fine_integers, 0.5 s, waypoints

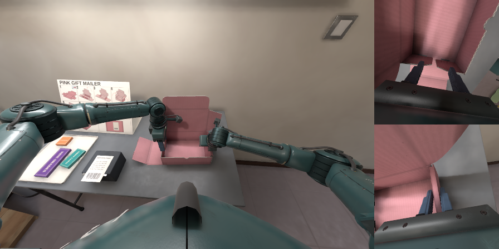R 511 -107 43, 53 5 -85, 3 -100 -4, 18. L 481 115 83, -3 -1 -100, -100 0 3, 61. Base. Head 0 44. Camera 105 0 566, 72 0 -69, 0 -100 0
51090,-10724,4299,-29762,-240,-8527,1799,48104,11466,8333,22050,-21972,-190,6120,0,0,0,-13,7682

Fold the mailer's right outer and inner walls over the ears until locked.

51499,-10673,3521,-29712,-174,-8707,990,48504,11484,8034,22014,-21923,-292,6188,9,10,5,-9,7682
